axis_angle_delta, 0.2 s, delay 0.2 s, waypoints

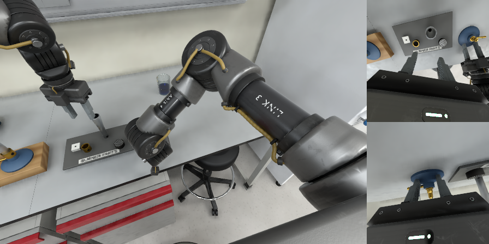R 548 -5 26, 71 7 -70, -9 100 0, 40. L 588 193 193, 0 0 -100, -34 -94 0, 51. Camera 126 -21 576, 65 -18 -73, -27 -96 0

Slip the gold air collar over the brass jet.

right position: 0.1 -0.1 -0.2; rotation: -0.95 0.20 0.22 0.5
left position: 0.2 4.8 -6.8; rotation: 0.00 0.00 1.00 50.0
